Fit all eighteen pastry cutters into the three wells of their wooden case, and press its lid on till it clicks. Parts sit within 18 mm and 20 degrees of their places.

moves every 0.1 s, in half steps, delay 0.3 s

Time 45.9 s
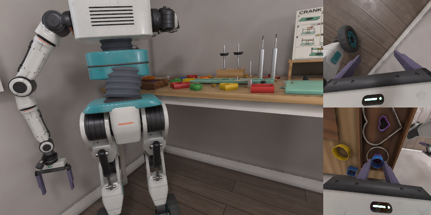C515 R434530565481597512444499417045e520450561 L351662451500600500402500480128e345519446

R500520500
R500516500
R500512500
R500506500
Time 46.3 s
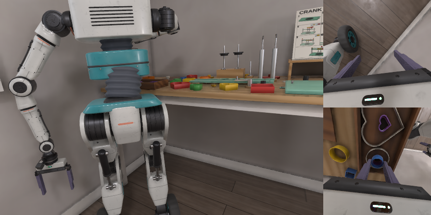C515 R434534565481597512444499417045e520453562 L351662451500600500402500480128e345519446

hold
hold
R500500500500500500510
R500500500500500500509
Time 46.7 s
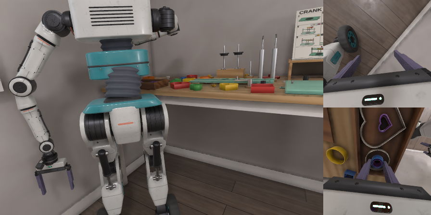C515 R434537565481597512444499417045e520454562 L351662451500600500402500480128e345519446

hold
hold
R500492500
R500478500
R499460507500502500510
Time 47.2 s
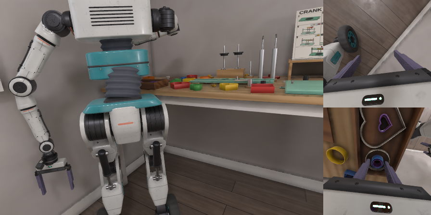C515 R434537565481597512444499417055e520454562 L351662451500600500402500480128e345519446

R496446521500504500500
R495448544499510498500
R490464569499514498500
R487480588500516500500
